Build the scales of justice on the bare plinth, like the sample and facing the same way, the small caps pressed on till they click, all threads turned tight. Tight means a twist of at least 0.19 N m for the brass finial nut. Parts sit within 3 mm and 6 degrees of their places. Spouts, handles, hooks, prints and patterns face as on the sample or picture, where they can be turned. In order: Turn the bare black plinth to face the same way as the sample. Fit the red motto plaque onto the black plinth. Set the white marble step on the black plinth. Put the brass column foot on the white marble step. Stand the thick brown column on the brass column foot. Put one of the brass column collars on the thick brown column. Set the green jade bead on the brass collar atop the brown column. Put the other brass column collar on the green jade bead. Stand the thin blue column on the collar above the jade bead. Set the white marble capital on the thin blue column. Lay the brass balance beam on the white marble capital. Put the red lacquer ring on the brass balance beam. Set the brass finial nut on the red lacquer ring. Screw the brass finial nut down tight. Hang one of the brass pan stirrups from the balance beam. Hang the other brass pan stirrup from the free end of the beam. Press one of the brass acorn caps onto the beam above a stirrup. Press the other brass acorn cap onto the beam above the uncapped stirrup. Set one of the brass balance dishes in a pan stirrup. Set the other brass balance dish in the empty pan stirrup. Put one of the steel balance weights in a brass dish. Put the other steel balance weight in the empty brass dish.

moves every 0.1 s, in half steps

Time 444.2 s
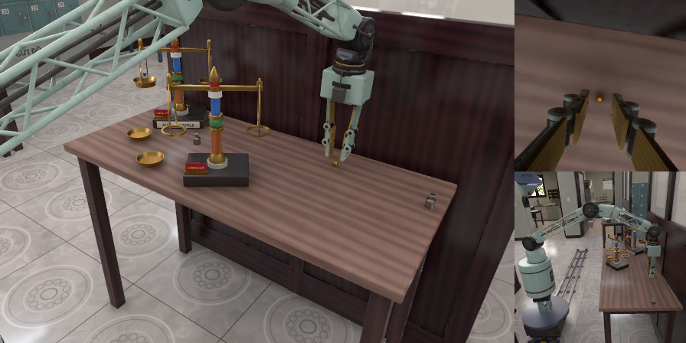C530 R561636518499600500583501444035e478513444

hold
hold
R500516500
R497530499
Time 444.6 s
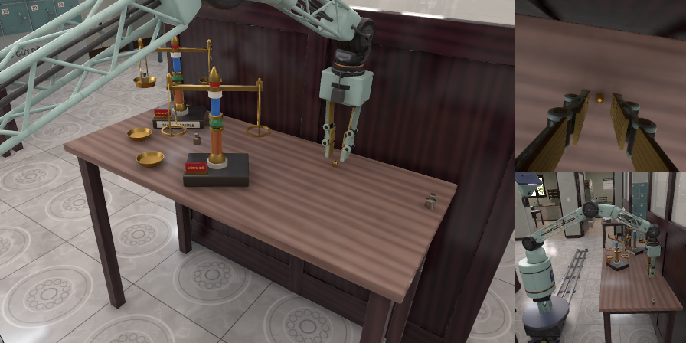C530 R561638518500600501583500444035e478512444

R497540499
R500532500
R501520502
R500508500
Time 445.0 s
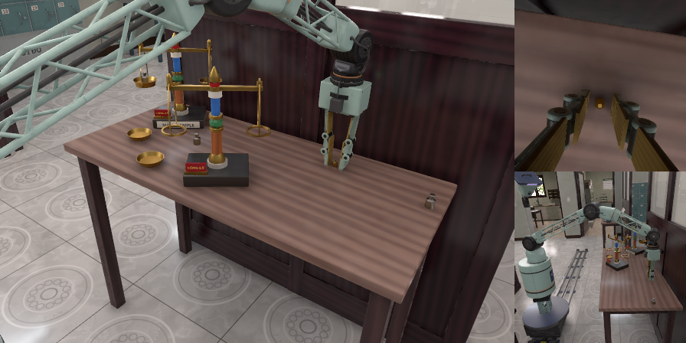C530 R561644518500600500583500444035e479515445

hold
hold
R500500500500500500474
hold
hold
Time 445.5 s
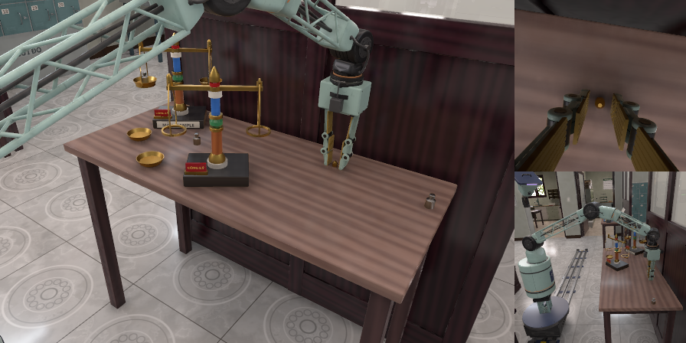C530 R561643518500600500583500444032e479515444

hold
hold
hold
hold
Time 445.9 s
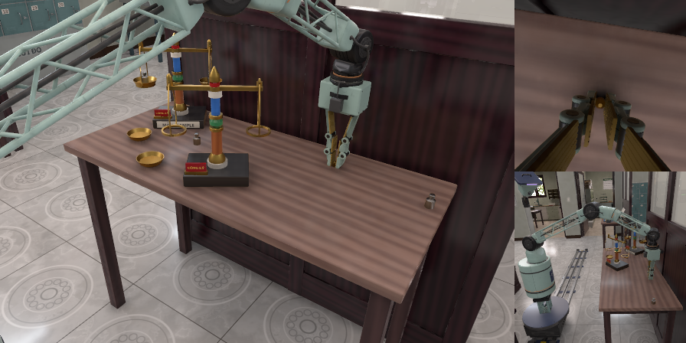C530 R561643518500600500583500444013e479515444

hold
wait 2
R497480499
R493458499
R480430493
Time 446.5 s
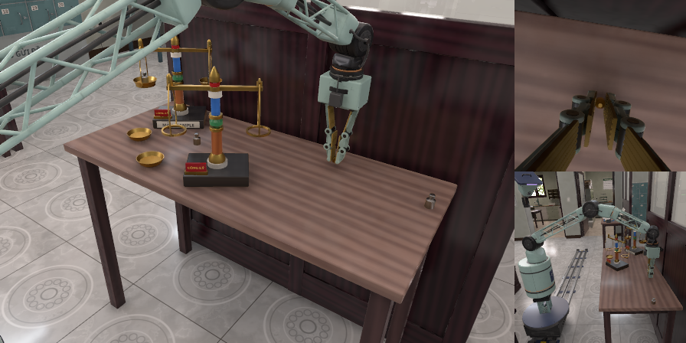C530 R560638518500600501583500444013e478512444

R464418492
R446406486
R436404484
R431406482
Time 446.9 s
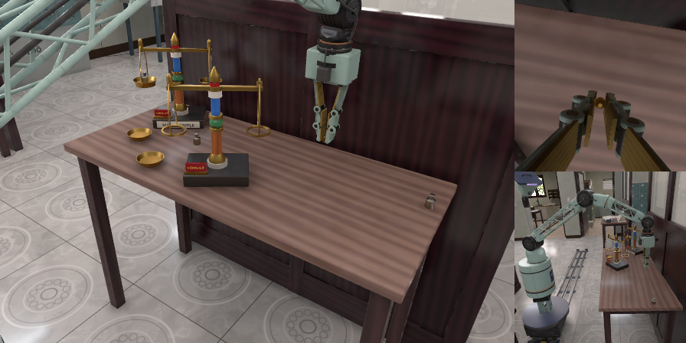C530 R548619515502600502583500444013e469493439

R431404482
R431406482
R431406482
R432406483
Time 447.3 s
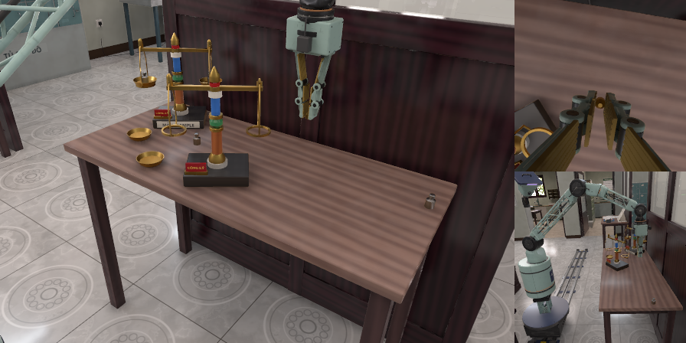C530 R534599511502600502583500444013e456475433

R430404484
R430404484
R429406482
R426410479
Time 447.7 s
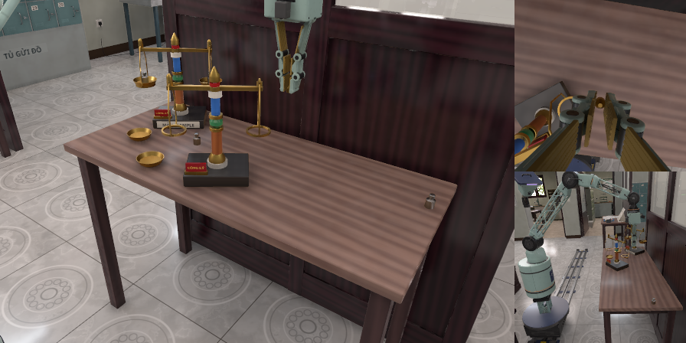C530 R520580507502600502583500444013e443460425

R420418480
R418432481
R424452480
R446488486
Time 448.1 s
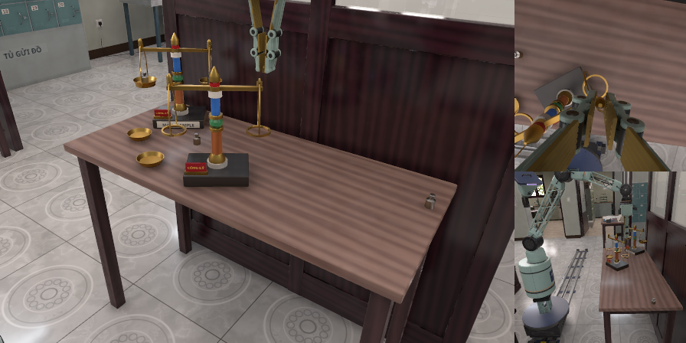C530 R503567503502600501583499444013e430448417

R473518494
R494524501
hold
R500500500
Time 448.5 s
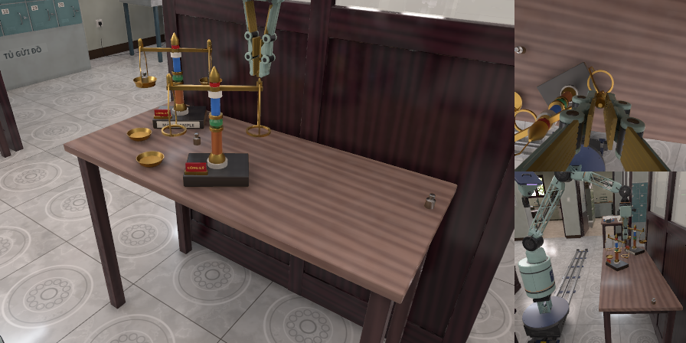C530 R501570503500600500583500444013e429448417

hold
hold
R500502500
R500506500
R500508500
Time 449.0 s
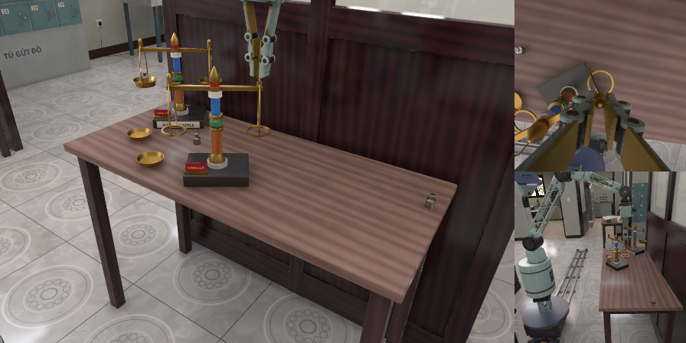C530 R501571503500600500583500444013e429448417

R500510500
R500512500
R500512500
R500506500
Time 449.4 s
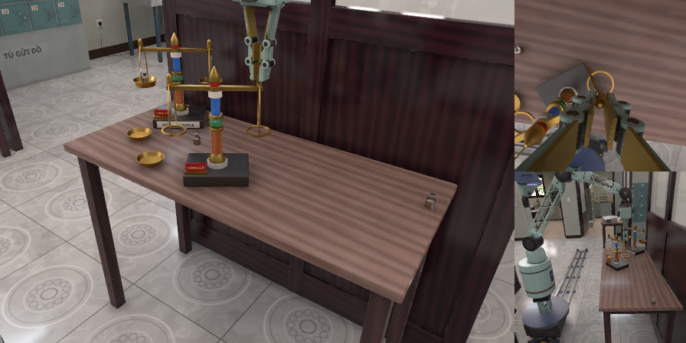C530 R502573503500600500583500444013e430448418

hold
hold
hold
R500504500
R500508500
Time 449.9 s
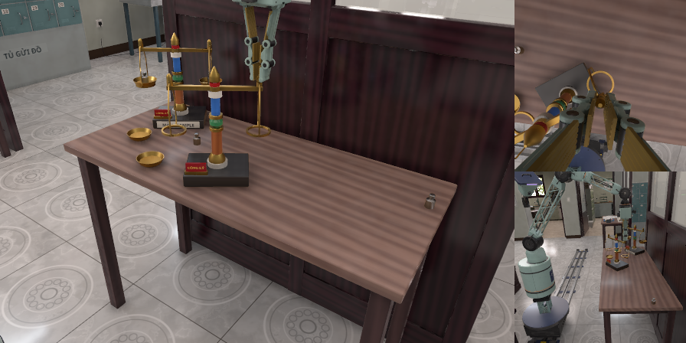C530 R502573503500600501583500444013e430448418

R500512500
R500516500
R500520500
R500522500
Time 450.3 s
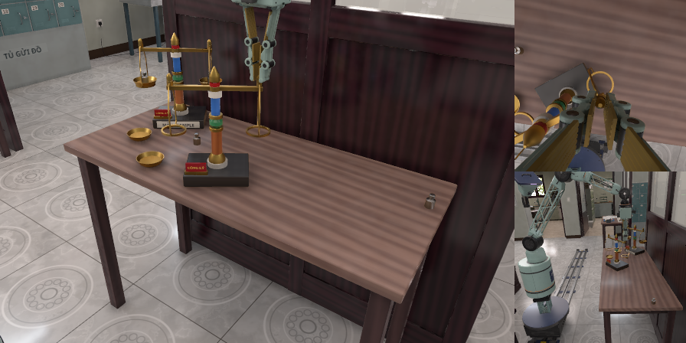C530 R502574503500600501583500444013e430448418

R500524500
hold
hold
hold
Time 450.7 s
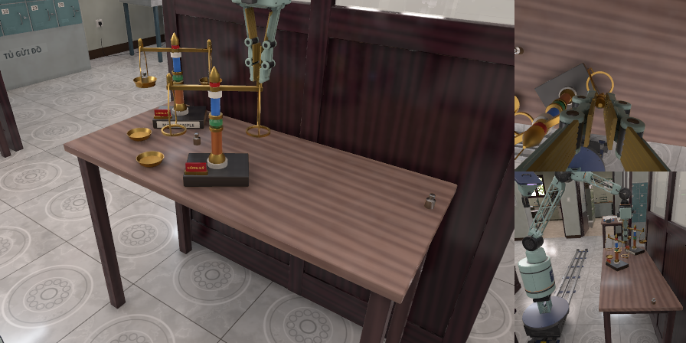C530 R502574503500600501583500444013e430448418

hold
hold
R500520500
R500512500
R500504500
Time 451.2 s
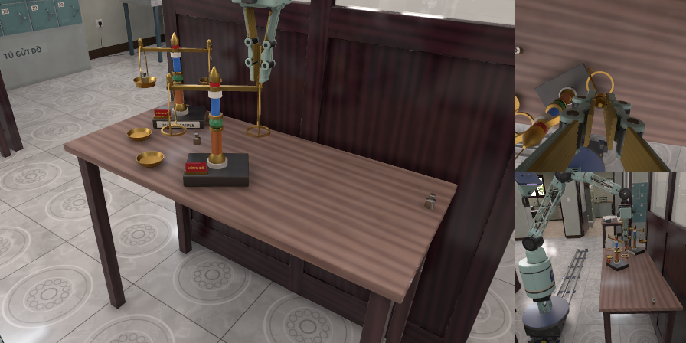C530 R502574503500600501583500444013e430448418

R500500500
R500496500
hold
hold
R500500500500500500500
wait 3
R500500500500500500518
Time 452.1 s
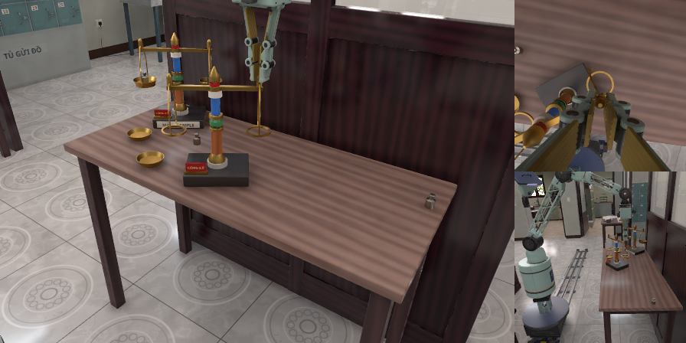C530 R502574503500600500583500444013e430448418

hold
hold
hold
hold
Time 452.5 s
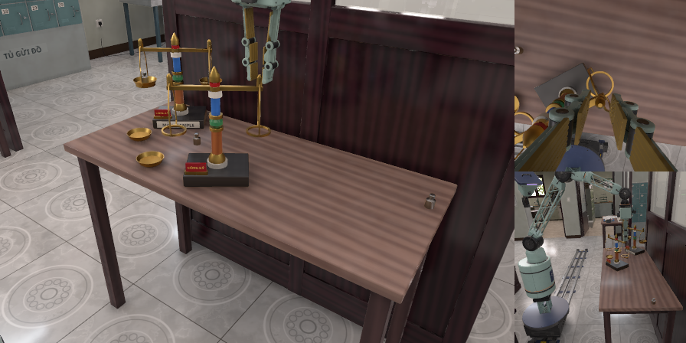C530 R502574503500600500583500444032e430448418

hold
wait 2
R500478500
R494460502
R468454512497492499500
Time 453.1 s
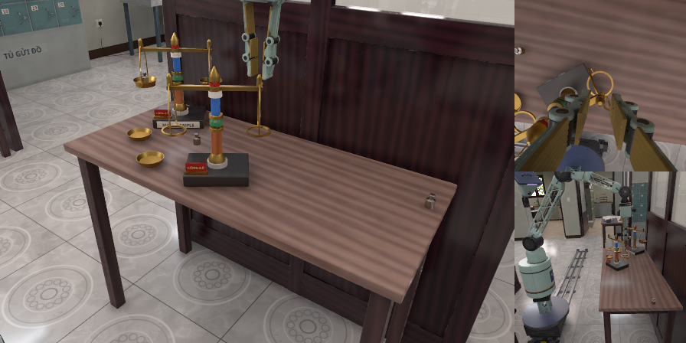C530 R501569503500600501583500444032e429447417

R437470525496484495500
R409486537494476492500
R395496540493470488500
R393514544493468488500
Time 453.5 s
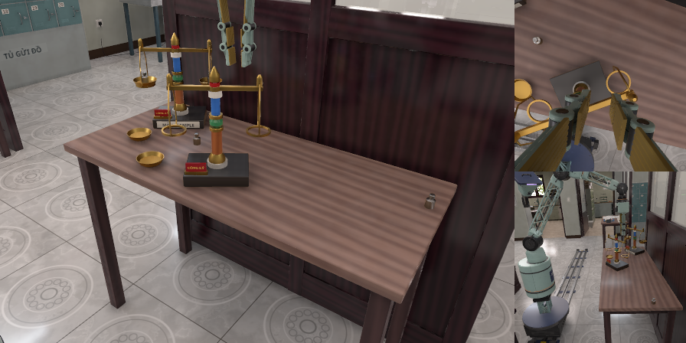C530 R485565510506600498591493458032e417443419

R394526543495468489500
R400538541498468490500
R404550539498468490500
R407562538498470490500
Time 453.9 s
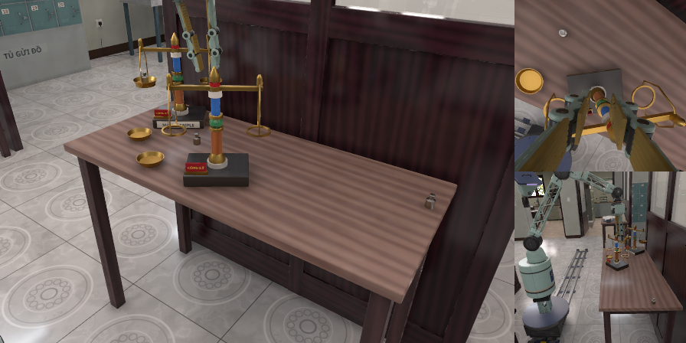C530 R464573519516599497597483481031e404442423

R411566536500470489500
R411566536501470491500
R411566536501468491500
R411568536502468490500
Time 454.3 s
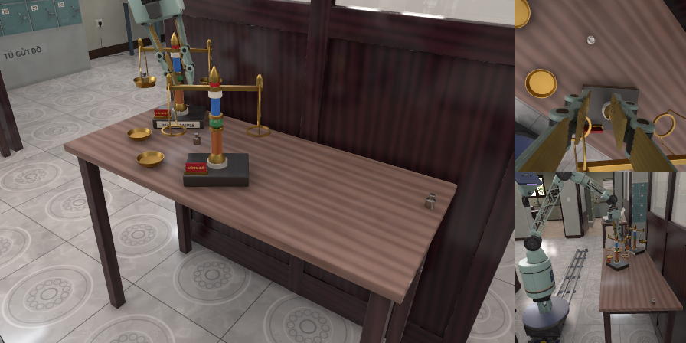C530 R445587526525597500597475503031e394444430

R411568536502470490500
R411566536505470491500
R414568537505468491500
R413566535505468491500
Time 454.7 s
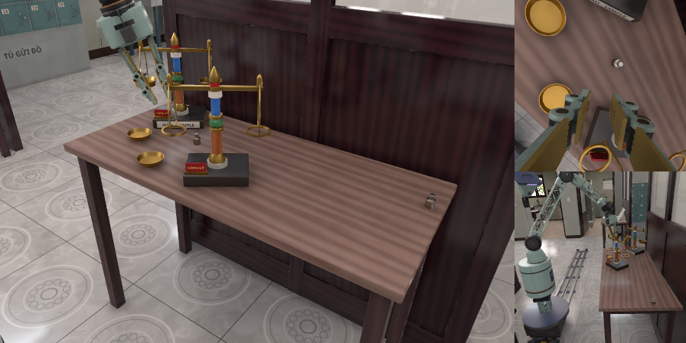C530 R427601534533594508591466524032e384447437

R411568536505468491500
R411568536505470491500
R411566536508470492500
R411568536508468492500
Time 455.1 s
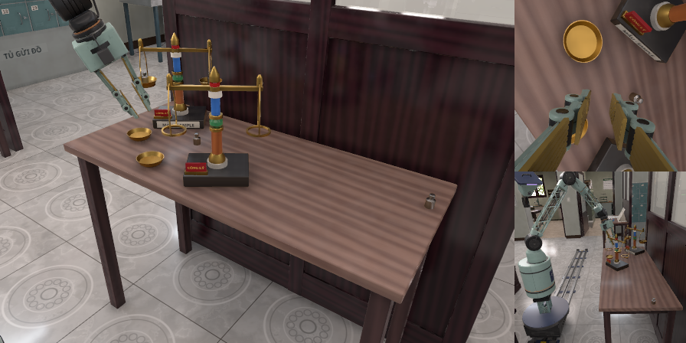C530 R408616542537591518581459542032e373452446

R413566535508468492500
R421564534508470494500
R435560532508476494500
R463550525506484498500
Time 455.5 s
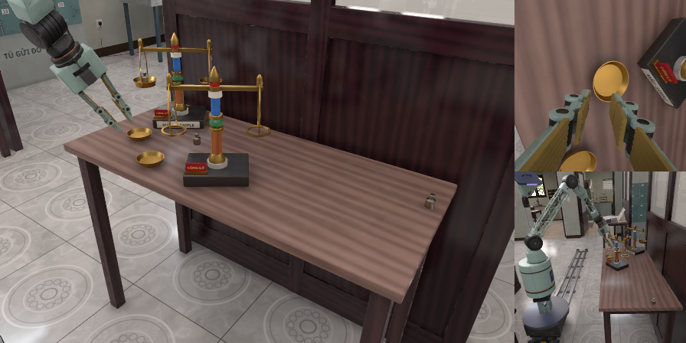C530 R392629549538587529568452555031e363459454

R489538520
R504520509503496503500
hold
R504498498501500502500
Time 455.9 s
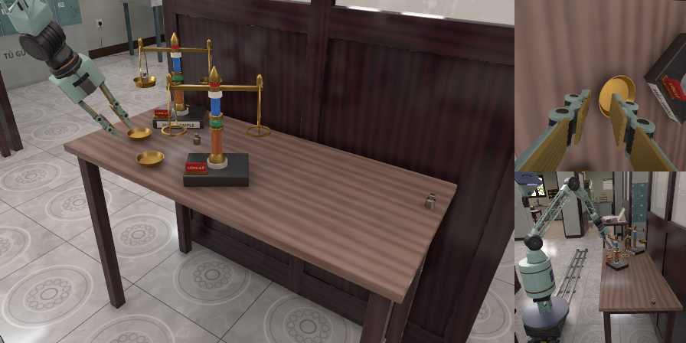C530 R390634551537587533566450557032e362463458

hold
hold
R504508505500500500483
R509520507
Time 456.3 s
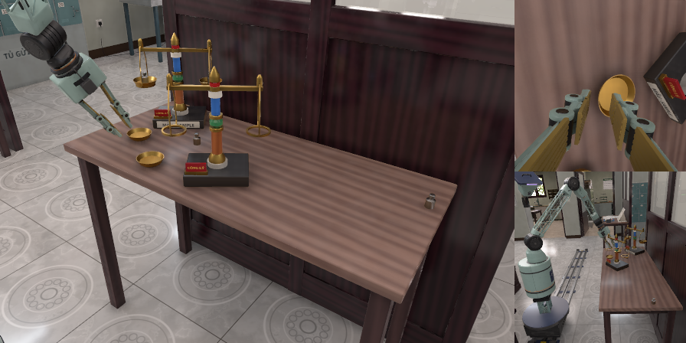C530 R391634551537587532566451557032e362463458

R513530510
R514530512
R511526511
R508518508
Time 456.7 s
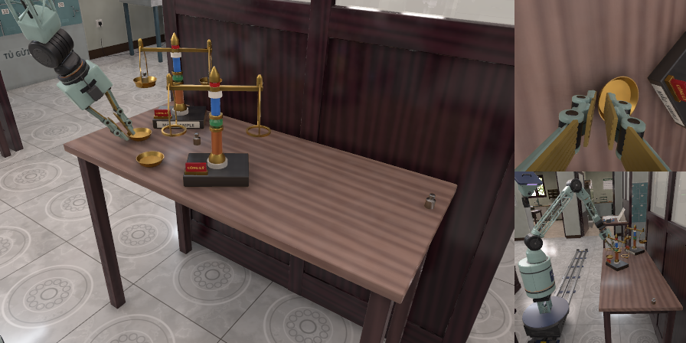C530 R393641554537587532566451557015e364467463

R504510505
hold
hold
hold
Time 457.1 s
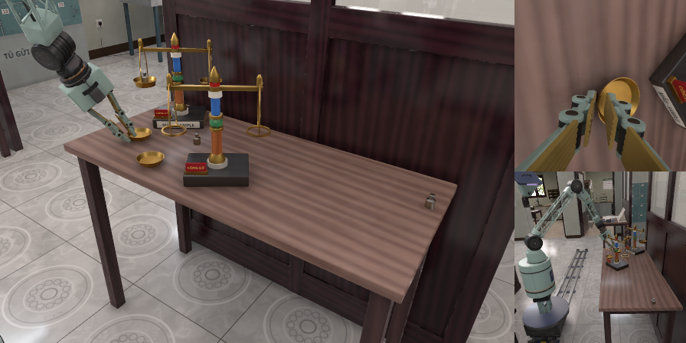C530 R394642554537587532566451557015e364469464

R499500498500500500485
hold
R500500500
hold
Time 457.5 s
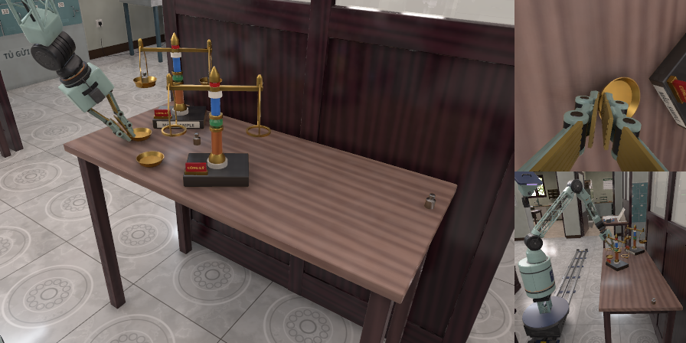C530 R394642554537587532566451557006e364468464

hold
hold
hold
hold
R501482497
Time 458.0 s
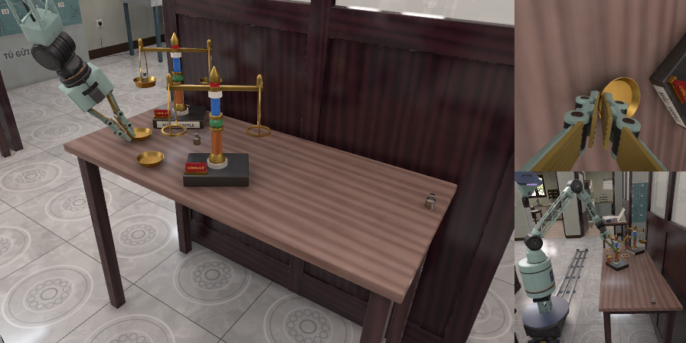C530 R394642554537587532566451557005e364469464

R502460490500502500500
R511440469500512500500
R517432449500520500500
R525432426500528500500
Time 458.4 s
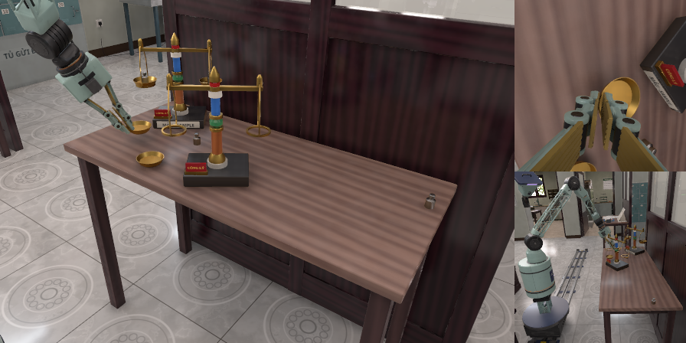C530 R396632548539587530570451552005e365461456

R529434411499534498500
R533440405499536498500
R533440403497536497500
R534440403495538498500
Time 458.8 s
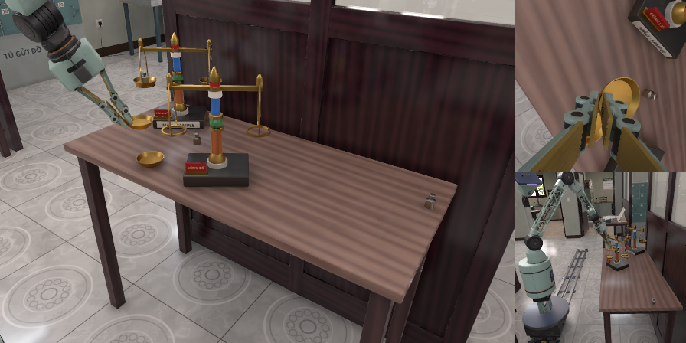C530 R402618529545587521580451533005e366449442

R533440405496538500500
R535440404497538499500
R536440406497536499500
R546454419497532497500
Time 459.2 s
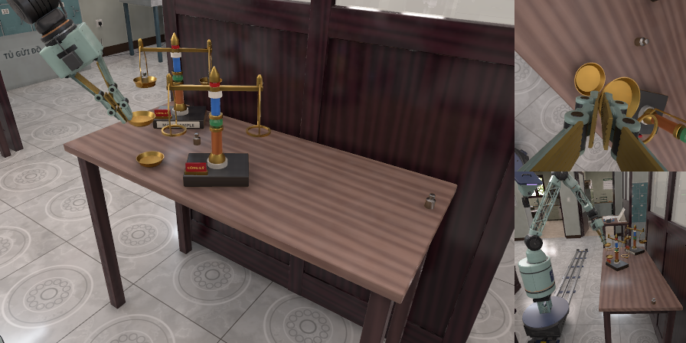C530 R409606510548587509587451512005e368440428

R556472437497526497500
R554492464495516498500
R541502485497508497500
R524504496
